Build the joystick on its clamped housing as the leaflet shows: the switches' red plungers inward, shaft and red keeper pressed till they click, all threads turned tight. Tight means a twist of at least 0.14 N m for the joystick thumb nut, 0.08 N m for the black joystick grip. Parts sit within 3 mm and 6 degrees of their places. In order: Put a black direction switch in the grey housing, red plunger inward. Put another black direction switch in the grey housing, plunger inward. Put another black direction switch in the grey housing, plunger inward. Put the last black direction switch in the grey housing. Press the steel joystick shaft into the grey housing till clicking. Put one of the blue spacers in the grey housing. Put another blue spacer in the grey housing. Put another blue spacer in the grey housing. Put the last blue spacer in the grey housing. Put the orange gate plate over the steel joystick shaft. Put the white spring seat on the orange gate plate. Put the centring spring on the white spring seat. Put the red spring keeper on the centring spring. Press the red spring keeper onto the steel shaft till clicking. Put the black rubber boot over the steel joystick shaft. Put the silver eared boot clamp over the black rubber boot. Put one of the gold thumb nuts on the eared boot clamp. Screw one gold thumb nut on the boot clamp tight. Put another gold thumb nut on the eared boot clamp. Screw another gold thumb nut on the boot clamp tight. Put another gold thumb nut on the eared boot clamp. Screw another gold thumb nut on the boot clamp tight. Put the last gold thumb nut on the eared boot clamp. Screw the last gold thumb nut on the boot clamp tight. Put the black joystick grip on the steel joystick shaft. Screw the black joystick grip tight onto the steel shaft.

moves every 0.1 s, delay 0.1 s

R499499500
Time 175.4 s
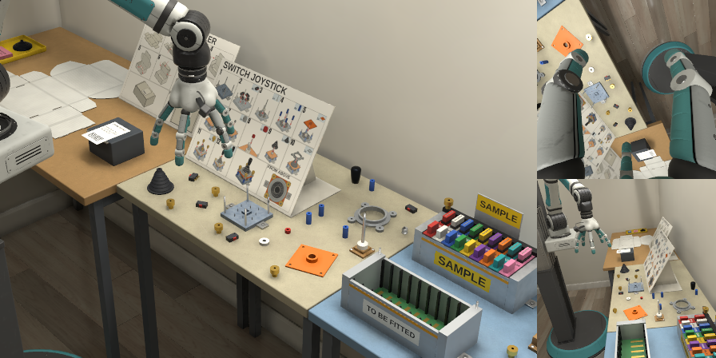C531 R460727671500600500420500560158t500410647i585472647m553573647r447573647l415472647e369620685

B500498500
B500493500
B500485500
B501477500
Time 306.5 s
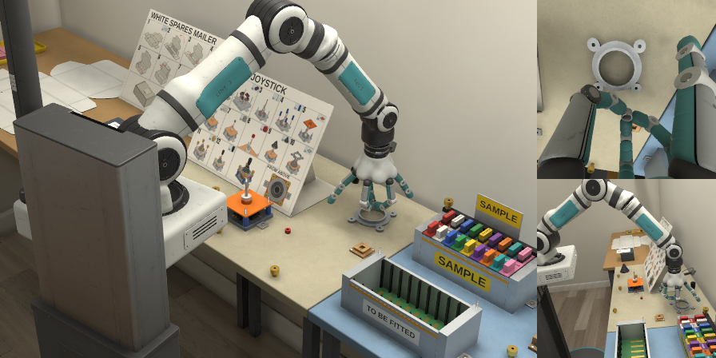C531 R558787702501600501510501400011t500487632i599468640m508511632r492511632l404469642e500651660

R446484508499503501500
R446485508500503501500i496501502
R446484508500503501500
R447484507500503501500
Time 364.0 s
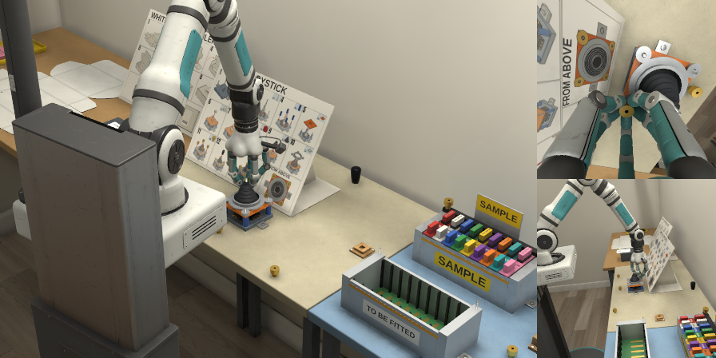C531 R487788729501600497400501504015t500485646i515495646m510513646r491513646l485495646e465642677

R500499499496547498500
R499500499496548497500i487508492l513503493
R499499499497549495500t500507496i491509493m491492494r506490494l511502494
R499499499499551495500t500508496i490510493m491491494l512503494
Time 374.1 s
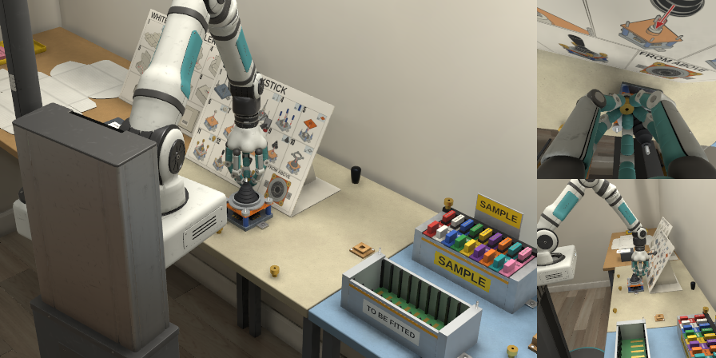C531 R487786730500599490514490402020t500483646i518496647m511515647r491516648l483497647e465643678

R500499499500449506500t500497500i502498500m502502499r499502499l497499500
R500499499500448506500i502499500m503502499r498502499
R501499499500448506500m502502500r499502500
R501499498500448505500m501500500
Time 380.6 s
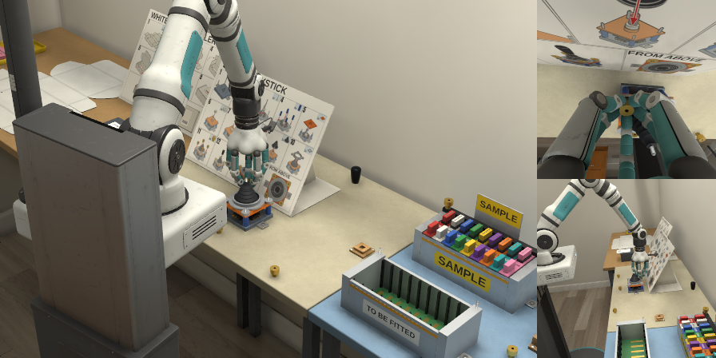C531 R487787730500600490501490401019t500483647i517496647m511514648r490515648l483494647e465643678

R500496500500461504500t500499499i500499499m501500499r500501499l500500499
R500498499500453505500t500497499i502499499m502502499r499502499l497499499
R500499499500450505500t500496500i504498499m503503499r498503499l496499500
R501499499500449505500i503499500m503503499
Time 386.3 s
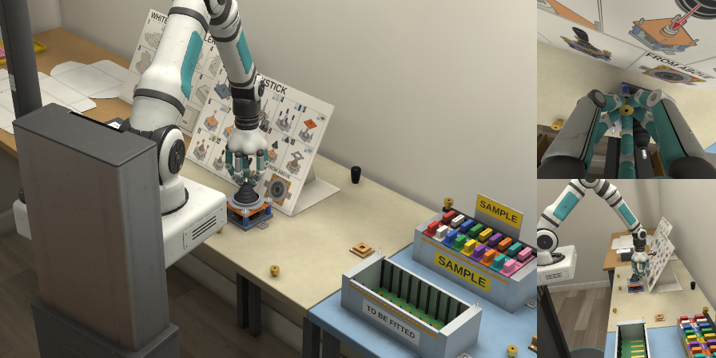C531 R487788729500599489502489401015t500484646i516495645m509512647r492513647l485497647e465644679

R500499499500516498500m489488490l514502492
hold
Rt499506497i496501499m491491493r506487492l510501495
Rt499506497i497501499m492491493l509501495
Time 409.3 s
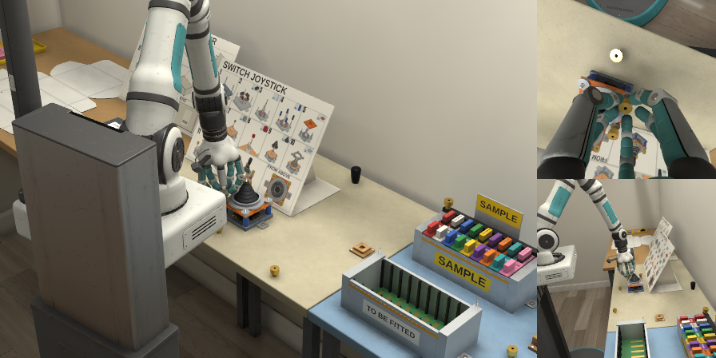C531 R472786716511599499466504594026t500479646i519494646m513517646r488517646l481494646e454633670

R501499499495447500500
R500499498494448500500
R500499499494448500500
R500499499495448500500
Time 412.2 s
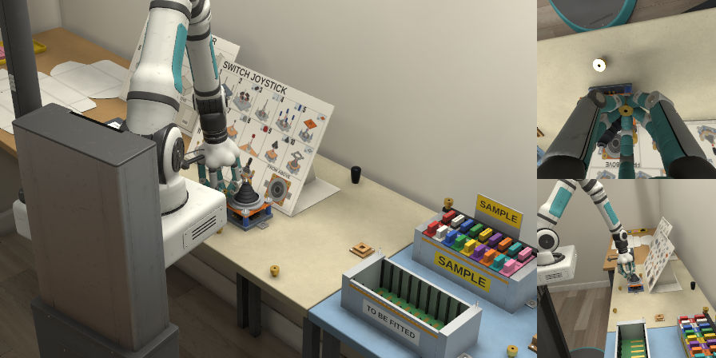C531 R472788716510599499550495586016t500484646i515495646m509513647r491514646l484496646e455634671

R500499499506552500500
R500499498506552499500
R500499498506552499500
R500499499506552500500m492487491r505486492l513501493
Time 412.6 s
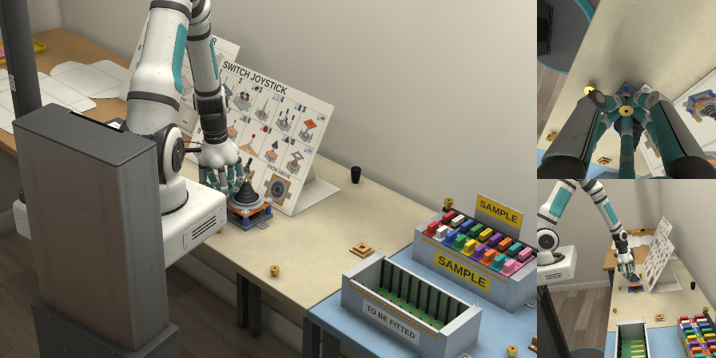C531 R472788716511599499596490525016t500484646i515495646m509513647r491514646l485496646e455634671

R500499499506552500500
R500499499506552500500
R500499499506552499500
R500499499505552499500
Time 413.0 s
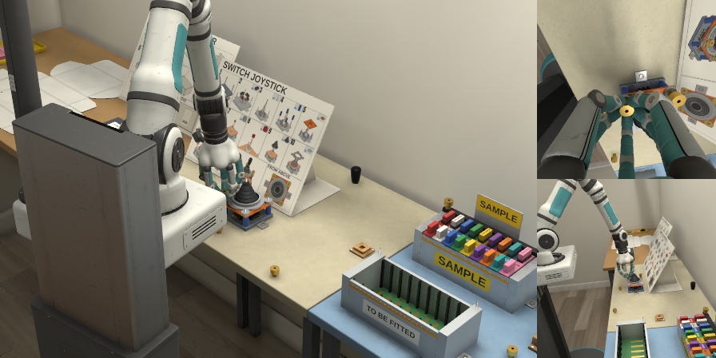C531 R472788716510599500585491448016t500484646i515495646m509513647r491514646l485496646e455634671

R500499499505550500500
R500499499505542500500i489504494m492485490r504486492l512502494
R500499499504532499500
R500499499502518499500
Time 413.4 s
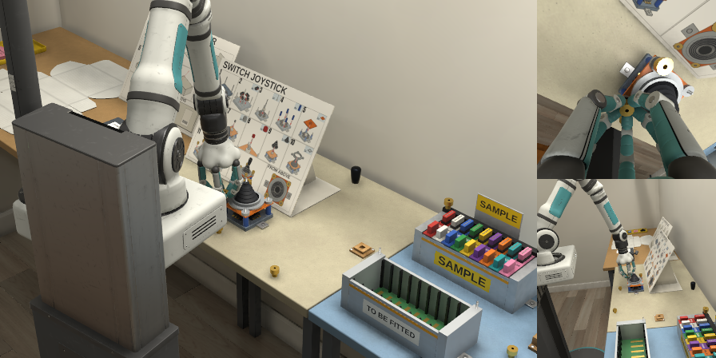C531 R472788716510599500533496406016t500484646i516495646m509513647r491513646l485496645e455634671

Rt500507497i490503495m493487492r503488494l509502496
Rt500506497i492503496m494488493r502489495l508502497
R500499499500500500500m495489493r501490496l507502497
Rt500508496i491503495m494487492r502489495l508503496
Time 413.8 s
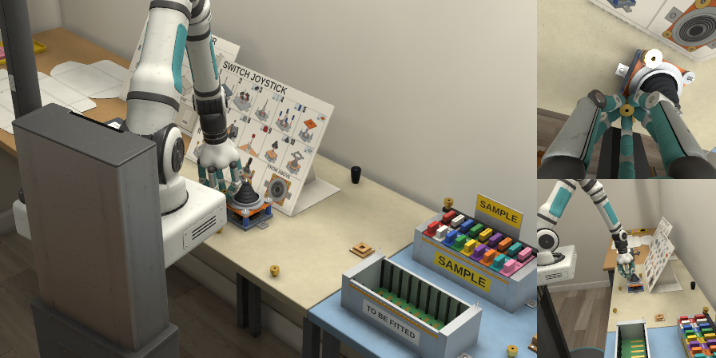C531 R472788716510599500523497403016t500483646i516495647m509513647r491513646l485495646e455634671

Ri489503494m493486491r503488494l510503495
Rt500507497i491503495m494489493r503490495l508502496
R500498499500497500500t500502499i497501499m498496498r501497499l503501499
R500497499499493500500t500499500i501500500m500501500r499500500l499500500
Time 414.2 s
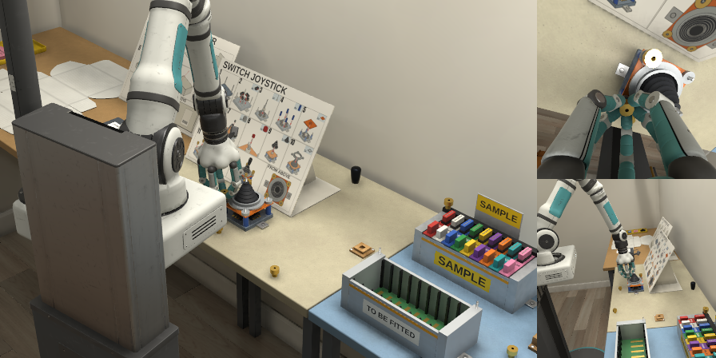C531 R472788716510599500525497403017t500483647i516495647m509514647r491513646l485495646e455634671

R499496499498483500500m501500500r499501500
R499495499497471500500t500499500i501499500m501500500l499500500
R500496499496460500500t500499500m501500500l499500500
R500498499496453500500t500497500i502499500m502501499r498502500l497499500
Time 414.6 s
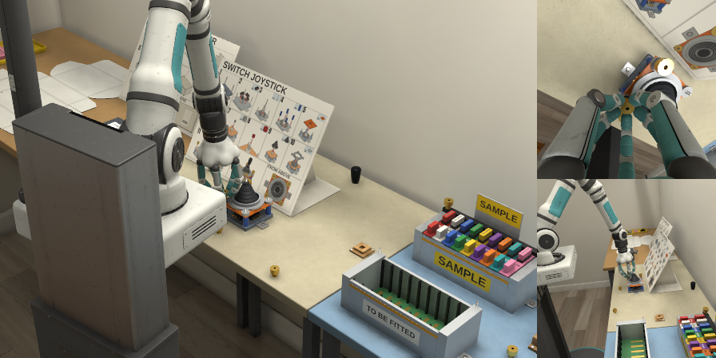C531 R472786716510599499562493422021t500482647i518495648m511516648r490514647l483495646e455634670

R500499499495449500500i503499499r498503500
R500499499495448500500i502499499r499503499
R500499499495449500500
R500499498494449500500m501501500r500501500
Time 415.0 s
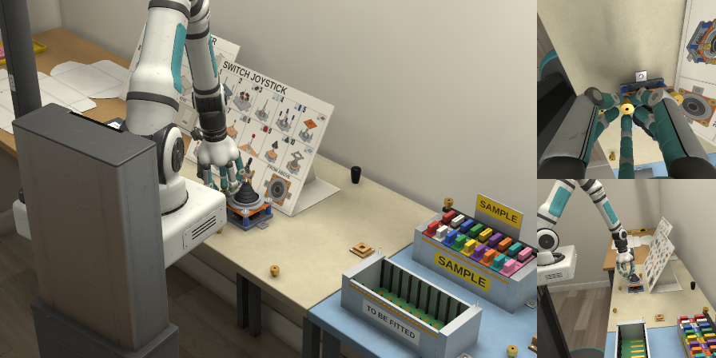C531 R472786716510599500599490488025t500479647i520494646m512517647r488517646l481494646e454633670

R500499498494449500500l499499500
R500499499495449500500t500499500
R500499499495448500500
R501499498495448500500
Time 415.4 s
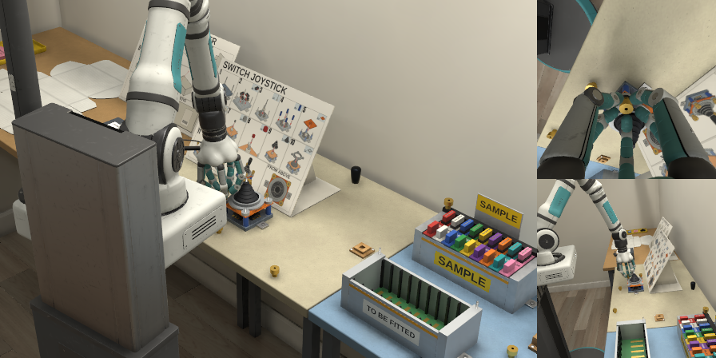C531 R472786716511599500578492562027t500479647i520494646m513518647r488517646l480493646e454633670

R501499499495449500500
R500499499494449500500r499500500
R500499499494449500500
R500500499495449500500
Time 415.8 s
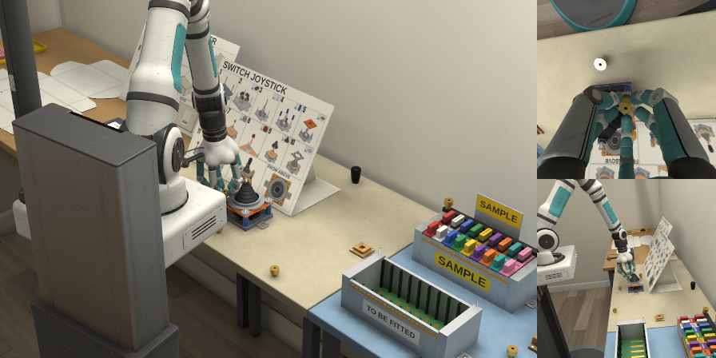C531 R472786716511599500512499599027t500478647i520494646m513518647r488517646l480493646e454633670

R500500499495448500500
R500499498494448500500
R500499499494449500500l498501501
R501499499495449500500
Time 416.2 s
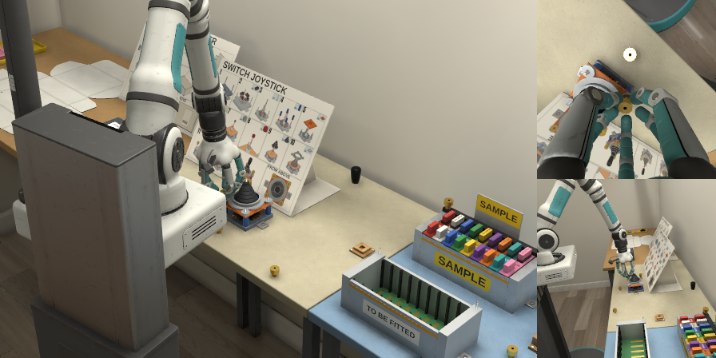C531 R472786716511599499438507578027t500478647i520494646m513518647r487517646l480493646e454633670

R500499499495448500500
R500499498495448500500
R500499498495450500500
R501502499495458500500
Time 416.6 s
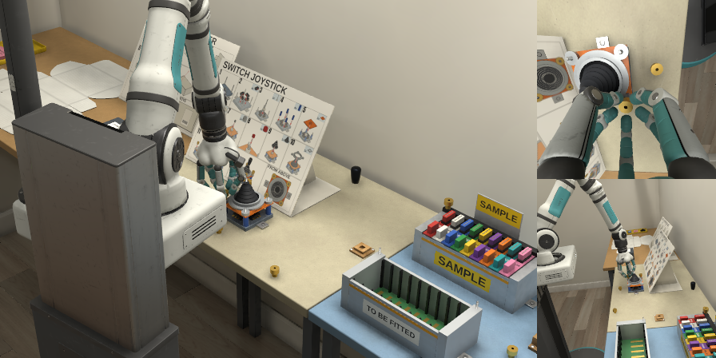C531 R472786716511599500401510512027t500478647i520494646m513518647r487517646l479494647e454633670

R501504499496468500500
R501503499498483500500
R501500499500495500500
hold
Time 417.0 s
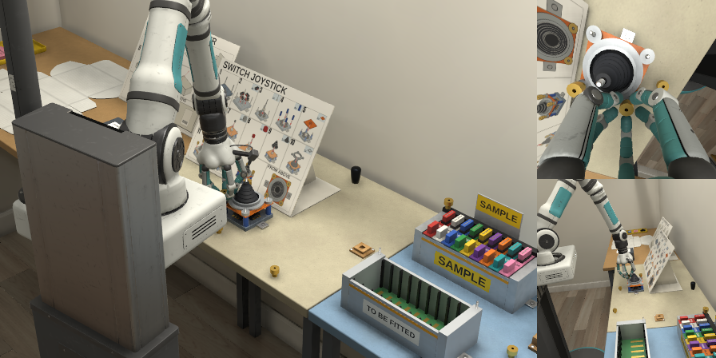C531 R472788716511599499402510482027t500478647i520494646m513518647r487517646l479494647e455634671

hold
Rt500503500i497501500m497497500r502498501l504501500
R500499499501503500500t500505500i496501500m497495500r503497501l505501500
R500499499501506500500t500505500i495501500m496495500r503496500l506501500
R500499498501510500500t500505500i495501500m496495499r504495499l506502499
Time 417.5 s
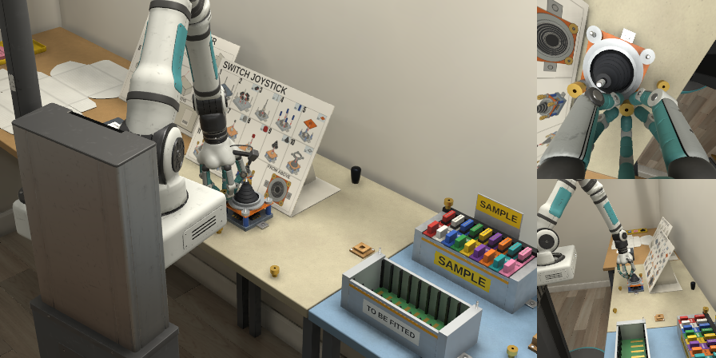C531 R472788716511599500402510485021t500481647i518494647m511515647r489515647l482494647e455634671

R500499498502519500500t500499500i499500500m499499500r504495500l506502500
R500500499503529500500t500503498i497501498m497496497r502497498l503501498
R500500499504540500500t500507496i492504495m494492495r504493495l509502495
R500500498505547500500t500511495i487506492m491489492r507489492l513503492
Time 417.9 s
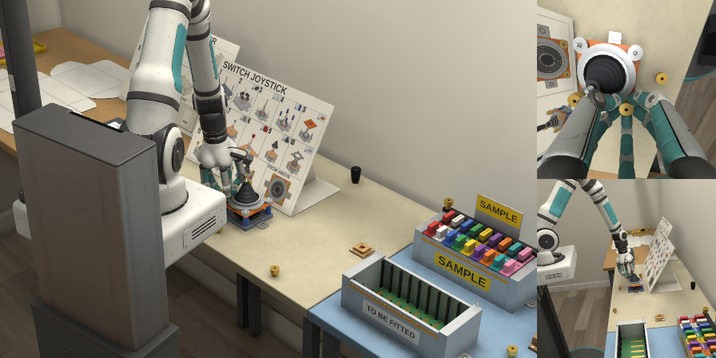C531 R472788716511599499403510520018t500482647i517493647m510513647r491513647l485495648e455634671

R500499498506550500500t500511494i486507492m491488492r507488492l515504491
R500499499506551500500t500510495i488506493m491489492
R500499499505551500500r508488492l515503491
R500499499505551500500
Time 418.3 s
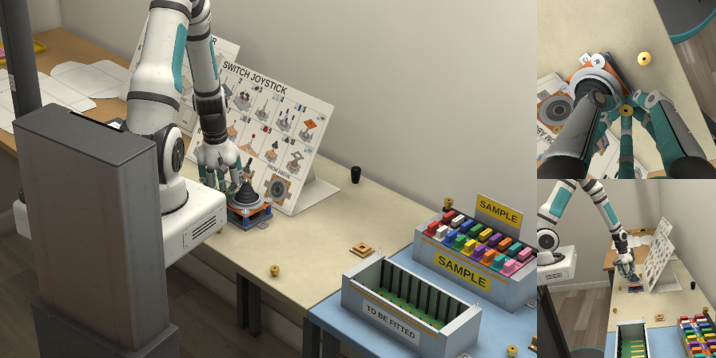C531 R472788716511599500436507576016t500484646i515494646m509512646r490513647l485495647e455634671

R500499499506551500500
R500499499506551500500
R500499499506551500500
R500499499506551500500
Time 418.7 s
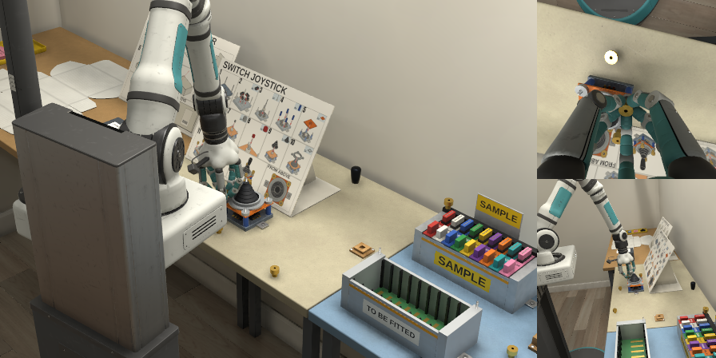C531 R472788716510599499517499598016t500484646i515494646m508513646r490513647l485495647e455634671

R500499499506551500500
R500499499506551500500i490506494r508487491
R500499499505551500500
R500499499505551500500
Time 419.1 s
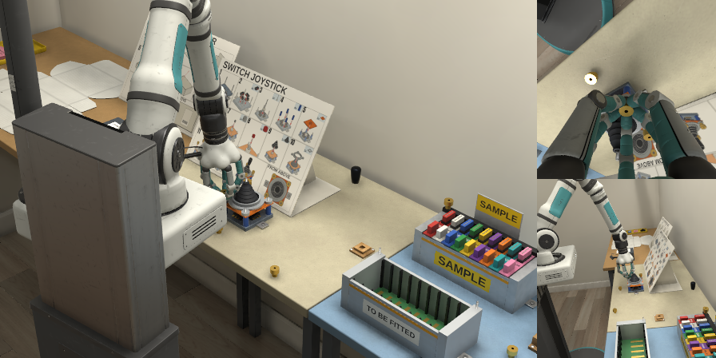C531 R472788716510599500581492558016t500484646i515495646m509513647r491514647l485496647e455635672

R500499499506551499500t500507496i491505495m493489493r506488492l514501492
R500498499506551499500i490505495m493487492r508487491l515501492
R500499499506551500500t500508496m492487491r509486490
R500499499506551500500t500507497i489505494l515502492
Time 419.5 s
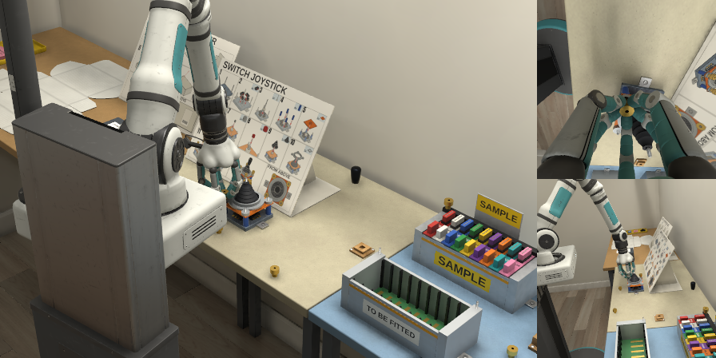C531 R472788716510599499598490484016t500485645i515495646m509513647r490514647l485496646e455635671

R500498499506551499500
R500499499505551499500
R500499499505549500500
R500499499505541500500
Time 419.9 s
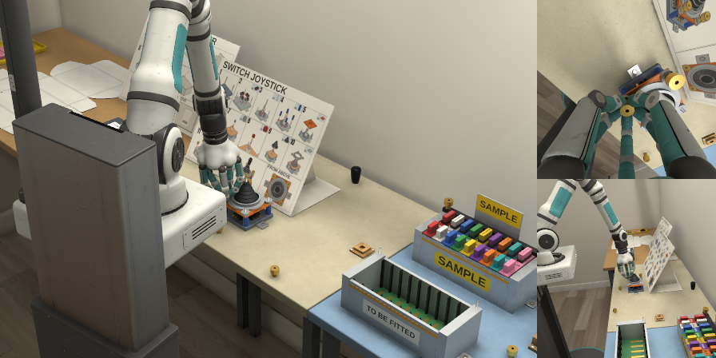C531 R472788716510599499558494419016t500484646i516495646m510513647r491514646l486496646e455634671

R500499499504532499500
R500499499502518499500i488507493m490487491r507486492l514501493
Rt500506497i490506494m491489492r506488493l512500494
Rt500505498i492506495m493491494r505490494l510500495
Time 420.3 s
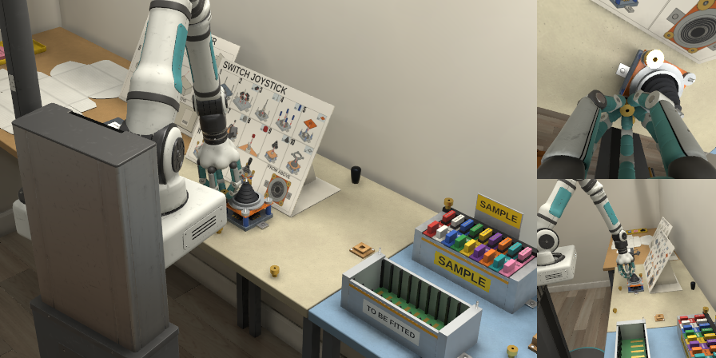C531 R472788716510599500524498403016t500484646i516495647m510513647r491513646l486496646e455634671

Rm493490494
Rt500504498i494504496m495492495r504492495l507500496
R500498499500497500500t500502499i498501499m498497498r501497499l503500499
R500497499499493500500t500500499i500499500m500500499r500501500l499500500
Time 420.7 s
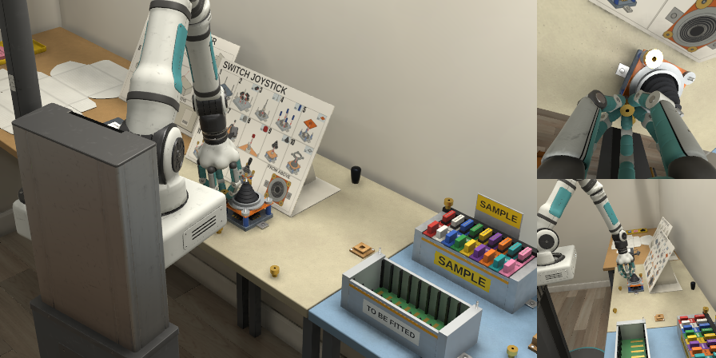C531 R472788716510599500524497403017t500484646i517495647m510514647r491514646l486495646e455634671

R500495499498482500500t500499500m500500499
R499494499497470500500i501500500m501500500r500500499
R499496499496460500500t500499500i501500500m501500500r500500499l499500500
R500498499495453500500t500497500i503499500m502501500r498502500l497499500
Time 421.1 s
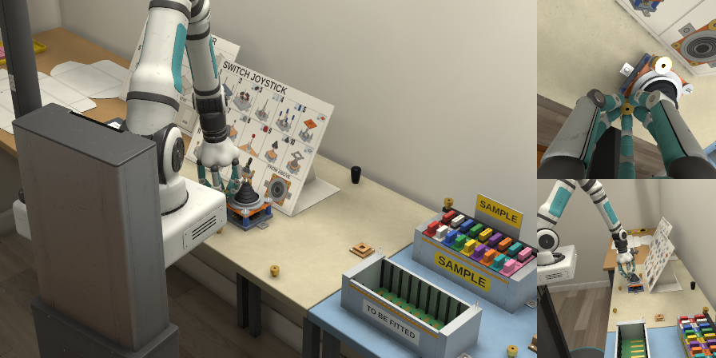C531 R472786716510599500555494417020t500482646i518495647m511516648r490515646l484495646e454633670

R500499499495450500500i503499499m502501499l496499500
R500499498495450500500r498502500l498499500
R501499498494450500500
R501500499494449500500m501501500l499500500
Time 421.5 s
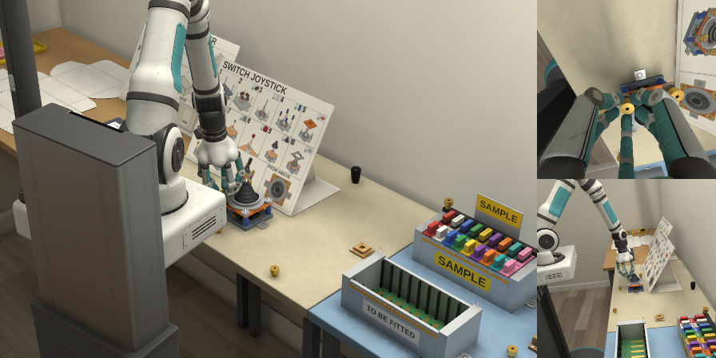C531 R472786716511599500597490478025t500480646i521494646m512517647r488517646l481494646e454633670

R500500499495449500500t500499500m500501500
R500499498495450500500
R500499498495450500500l499500500
R500499499495450500500i499500500
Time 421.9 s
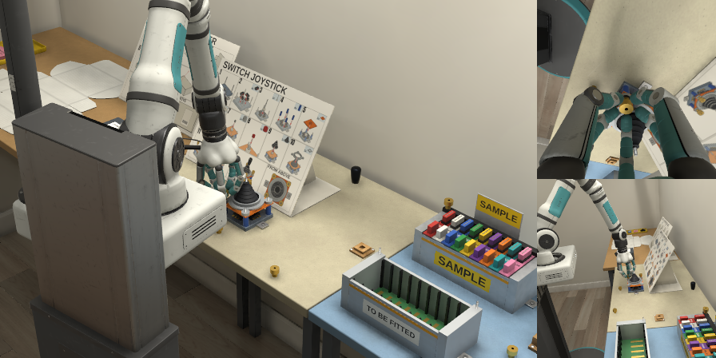C531 R472786716511599500585491552026t500479646i521494646m513518647r487516646l481494646e454633670

R501499500495450500500
R501499499494450500500
R500499498494450500500
R500499499495450500500
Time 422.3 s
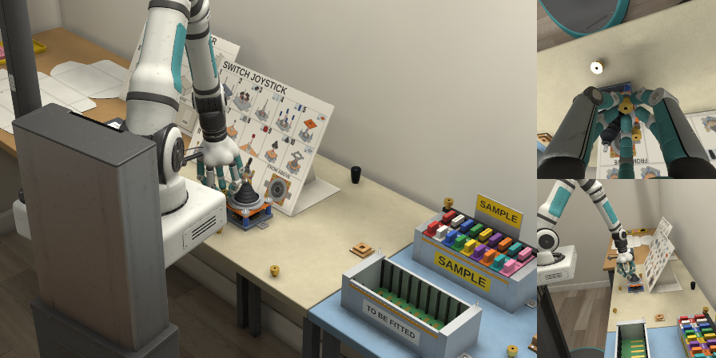C531 R472786716511599499525498597027t500479646i520494646m513518647r487517646l480494646e454633670

R500499499495449500500
R500499498495449500500
R500499499495450500500
R500499499494450500500
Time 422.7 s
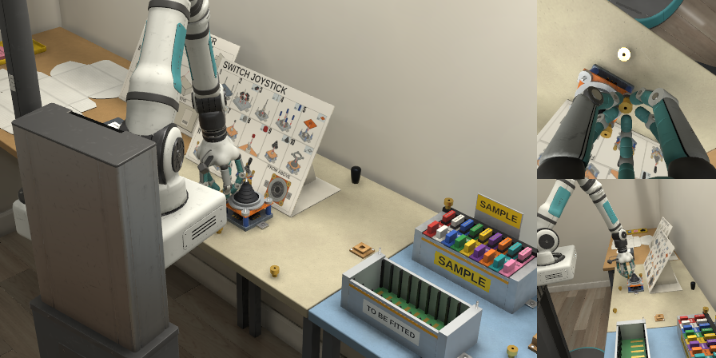C531 R472786716511599500450505587027t500479646i520494646m513518647r487517646l480494646e454633670

R500499499494450500500
R500500499495450500500
R501501498495453500500
R501503498496460500500
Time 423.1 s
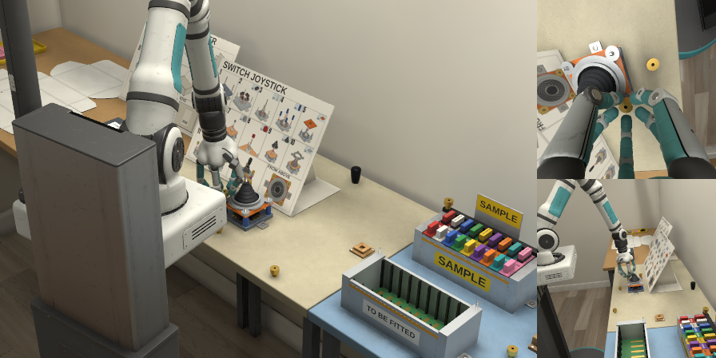C531 R472786716511599500405510528027t500479646i520494646m513518647r487517646l480494646e454634671

R501503499497471500500
R501502499499485500500
hold
hold
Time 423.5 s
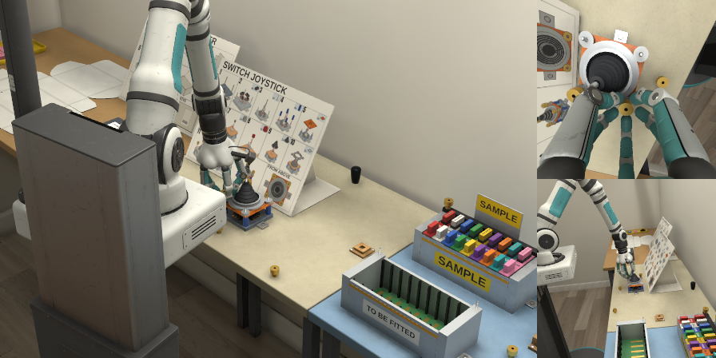C531 R472788716511599500401511493026t500479646i520494646m513518647r487517646l480494646e455634671

R500499499500501500500m499498499
R500499499500503500500t500504500i496501500m497495499r502497500l504501500
R500499498501506501500
R500499498501511501500t500504500i496501500m497496500r503497500l504501500
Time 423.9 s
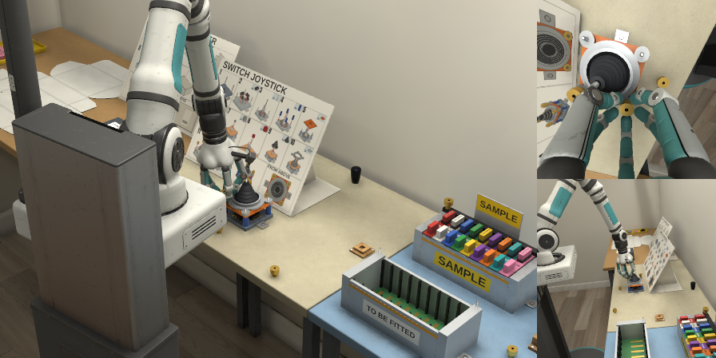C531 R472788716511599500401511496023t500481646i519494646m511515646r488516646l481494646e455634671

R501499498502521500500t500499500i500499500m497496500r503497500l504501500
R500500498504531500500t500499500m500501500r503497500l500499500
R500500499505541500500i501500500m500501500r501498500l500499500
R501500499505548500500t500505498i494502497m496495497r502496497l506501497
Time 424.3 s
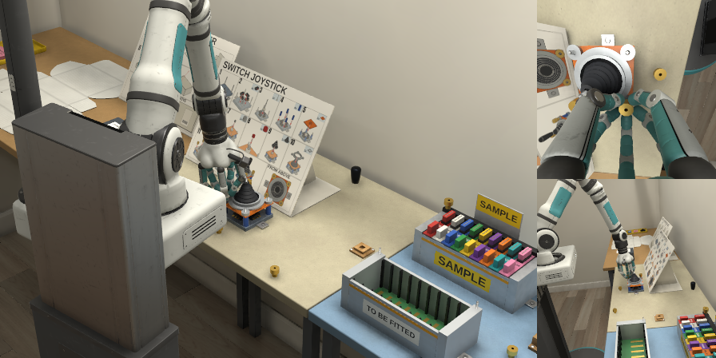C531 R472788716511599500406510533019t500481647i518494647m510514647r491513647l482495647e455634671

R501499499505551500500t500509496i489504495m493490494r505492494l512504494
R500499498506552500500t500511495i486505493m491487492r507488492l515505492
R500499498506552500500
R500498499506552500500i489504494r506488493l513503493
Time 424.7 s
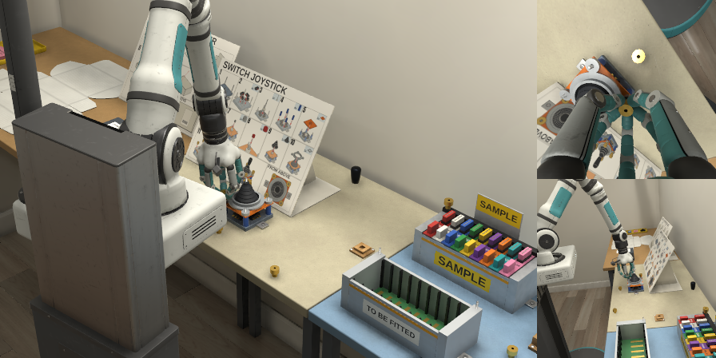C531 R472788716511599500456505590016t500483646i515495645m509513646r492514646l484496646e455635672

R500498499506552500500r505487492l514503492
R500498499506552500500i490505494l514502492
R500498499506552500500
R500498499506552500500
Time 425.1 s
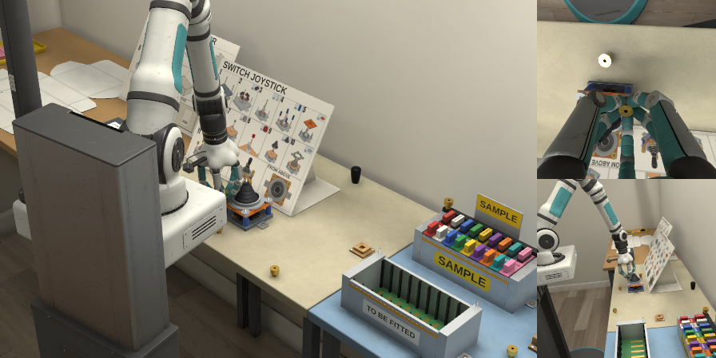C531 R472788716511599500533497594016t500484646i515495645m509513646r492514646l484496646e455635672

R500498499506552500500
R500499499506552500500
R500499499506552500500
R500498499506553500500t500508496i490505494m491488492r503486493
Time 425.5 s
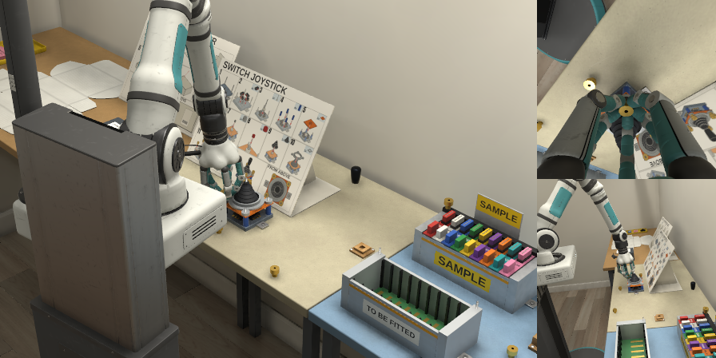C531 R472788716510599499590491542016t500484646i515495645m509513647r492514646l485496646e455635672

R500498499506553500500r504485492l513502493
R500499499506552500500
R500498499506552499500
R500498499506552499500
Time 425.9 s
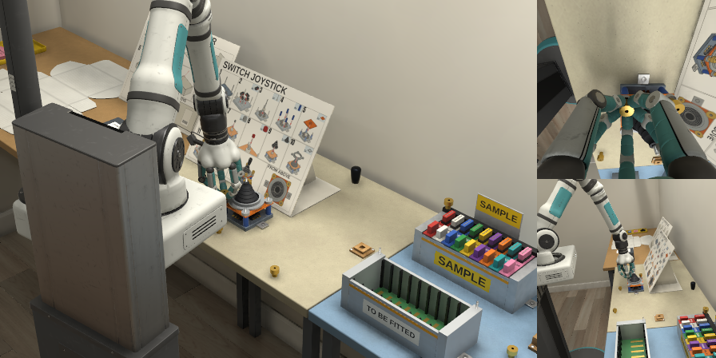C531 R472788716510599500593491464016t500484646i515496646m509514647r491514646l485496646e455635672

R500499499506552500500
R500498499505549500500
R500498499504541499500m491487490l512503494
R500499499504531499500
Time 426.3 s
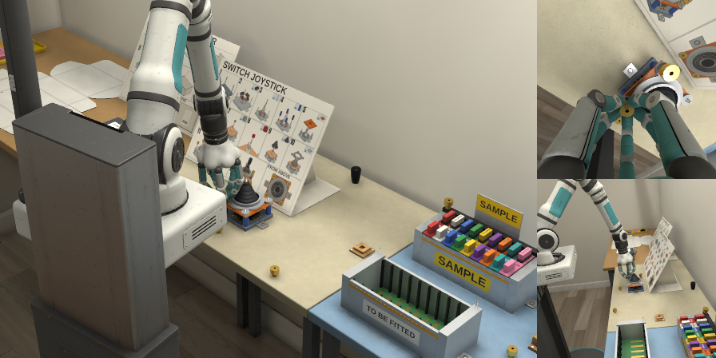C531 R472788716510599499543495410016t500484646i516496646m509514647r492514646l485496646e455635672

R500499499502516500500
hold
Ri488504493m491486491r504486493l511504494
hold
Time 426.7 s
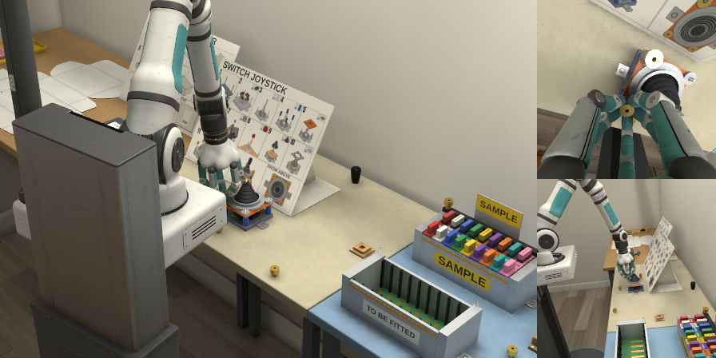C531 R472788716510600499523497403016t500484646i516496646m508514647r492513646l485496646e455635672

Rt500507496i490504494m493488492r504489494l509504495
R500498499500498499500t500503499i496502498m497495497r501495498l504502498
R499497499500495499500t500499500i501500500m500500499r500500499l500499500
R499495499499485500500m500501500r500501500
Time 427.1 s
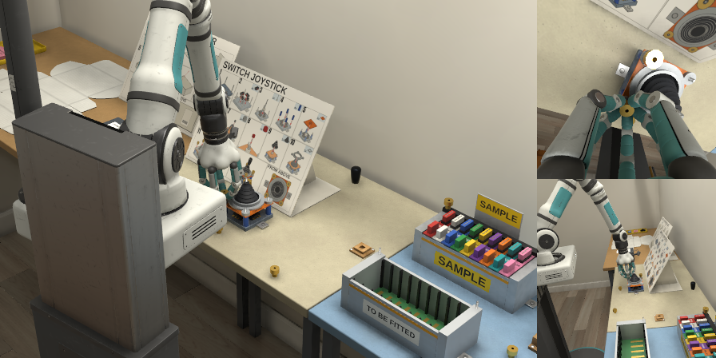C531 R472788716510599499525497403017t500483646i516496646m509514647r491514646l485496646e455635672

R499494499497473500500t500499500r499500500l499500500
R500495499496462500500t500499500i500499500m500500499r499500500l499500500
R500498499495454500500t500497500i501499500m502500499r499502500l497500500
R500499498495451500500t500498500i502498499r499502499
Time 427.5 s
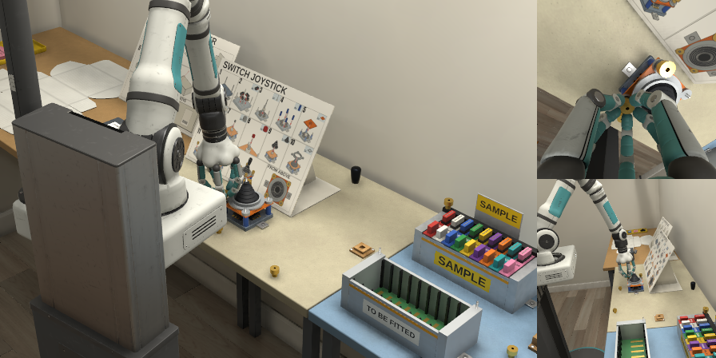C531 R472786716510599500559493420021t500482646i518496647m509517648r490515647l484495646e454634670

R500499498495450500500i502499499
R500499499495450500500
R500499499495450500500m501501500
R500499499495450500500t500499500i501500501m501501500r499501501l499499500
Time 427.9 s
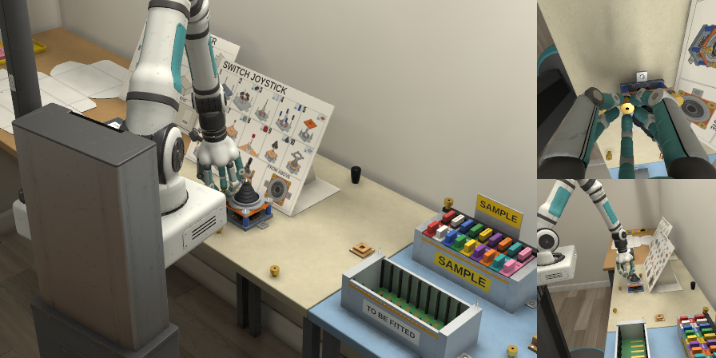C531 R472786716511599500599489492024t500480646i520494646m511517647r489517646l481494646e454633670

R501499498494450500500i501499501
R501500498494450500500m501500500l498499501
R500500499495450500500t500499500r499500500
R500499499495450501500
